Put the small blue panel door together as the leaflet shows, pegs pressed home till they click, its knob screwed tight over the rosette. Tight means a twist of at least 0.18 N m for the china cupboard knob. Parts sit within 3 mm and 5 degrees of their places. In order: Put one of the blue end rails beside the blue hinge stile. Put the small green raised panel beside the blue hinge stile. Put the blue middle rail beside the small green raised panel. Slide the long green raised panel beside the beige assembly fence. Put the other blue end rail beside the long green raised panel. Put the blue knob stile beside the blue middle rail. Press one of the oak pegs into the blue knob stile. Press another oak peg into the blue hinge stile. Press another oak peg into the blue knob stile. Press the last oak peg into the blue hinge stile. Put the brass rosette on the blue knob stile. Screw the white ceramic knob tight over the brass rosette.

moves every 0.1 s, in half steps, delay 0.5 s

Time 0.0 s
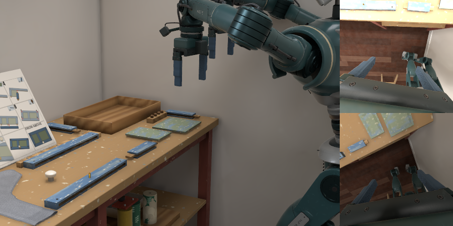C515 R545565690500600500561500580110e603523735 L515571608500600500561500580110e545526540

hold
B501501501
B504504504
B507509509
B510513513
B514517517
B517521521
B520525525
B523528529
B525530532
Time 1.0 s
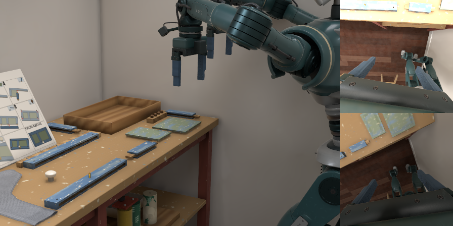C515 R542565689500600500560500580110e600523734 L513571606499600500559500580110e544526538

B526533534
B528535535
B530537537
B530539539
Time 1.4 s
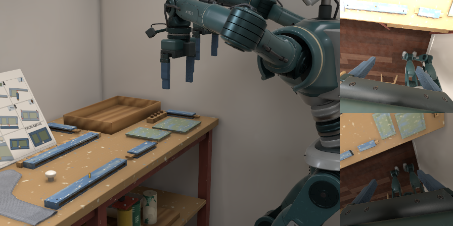C515 R528565680500600500555500584110e583523729 L504571596499600500554500584110e539526530

B530539539
B531539539
B531539539
B530538539
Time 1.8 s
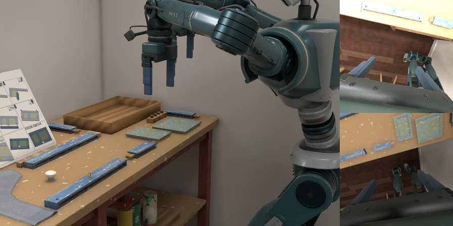C515 R506565664500600500546500589110e556523719 L491571578499600500546500589110e533526516

B529537537
B528535535
B526532533
B524529531
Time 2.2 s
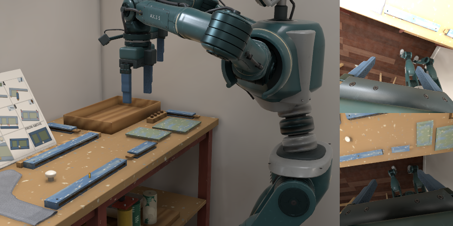C515 R483565643500600500535500594110e526523703 L478571556499600500535500594110e527526499

B521527527
B519524524
B516520520
B513515516
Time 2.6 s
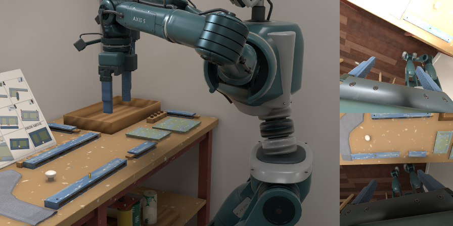C515 R463565620500600500524500597110e499523685 L468571533499600500524500597110e523526482

B509511512
B506507508
hold
hold
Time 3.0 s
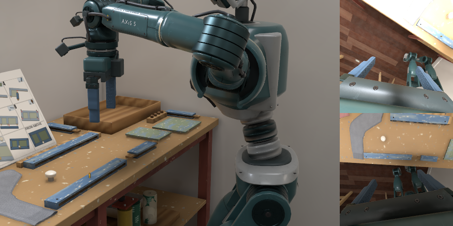C515 R450565602500600500516500599110e481523669 L463571515499600500516500599110e522526470

hold
hold
hold
R509510527500518500460
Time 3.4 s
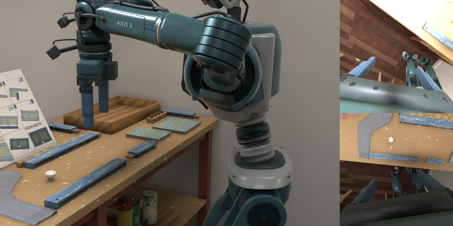C515 R445565593500600500512500599110e473523662 L461571507499600500512500599110e522526464

R518518558500538500460
R527528590500556500460
R534534607500568500460
R538538618500574500460
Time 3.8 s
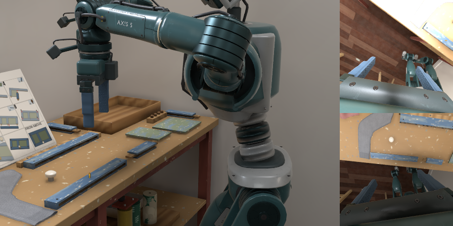C515 R445565594500600500512500599110e473523662 L461571507499600500512500599110e522526464

R538538618501576498466e560510611
R538538618501576498500e570512606
R538538618500576500500e577522600
R538536620500576500500e587528596
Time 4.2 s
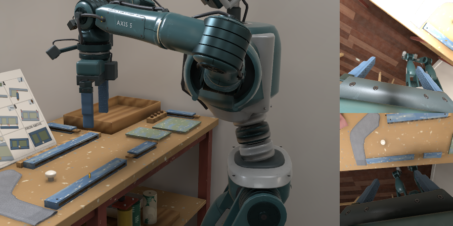C515 R449569605500600500536500593091e475524674 L461571507499600500512500599110e522526464

R538538620501576498500e594532585
R536538617501576498500e598536574
R536538617501576498500
R538536618503574499500
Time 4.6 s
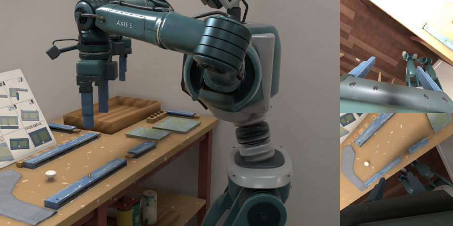C515 R457577630500600500581500559055e488527698 L461571507499600500512500599110e522526464

R538538618503574499500
R538538620500576500500
R538538620500576500500
R538538620503574499500
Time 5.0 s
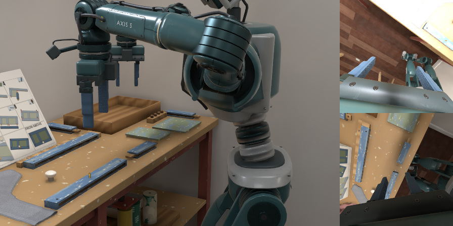C515 R466586656500600500600500505048e509534717 L461571507499600500512500599110e522526464

R536538617503574499500
R536538617502576501500
R538538620502576501500e573530488
R538538620501574498500e558528488
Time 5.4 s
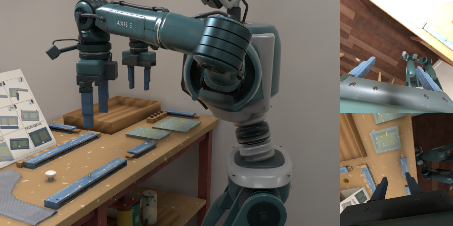C515 R474594681500600499587499451048e533545727 L461571507499600500512500599110e522526464

R536538619500574500500
R536540617502574501500
R535544614503570499500
R531560604503556499500e508506497
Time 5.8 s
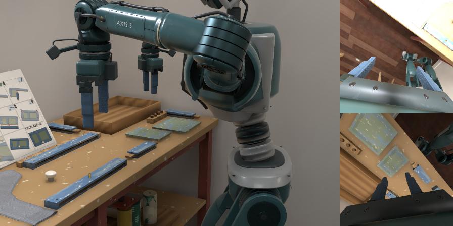C515 R483603706500600500546500411048e554554727 L461571507499600500512500599110e522526464

R525578591502540501500
R518578569502524501500
R512566547502512501500
R506546530
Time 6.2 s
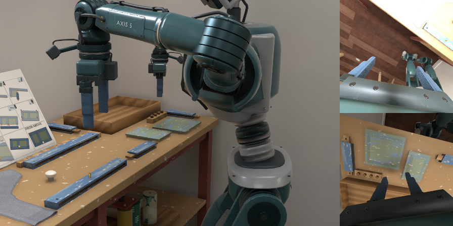C515 R492611732501600499491499400048e566558725 L461571507499600500512500599110e522526464

R504528519502502501500
R501512509
hold
R498500499
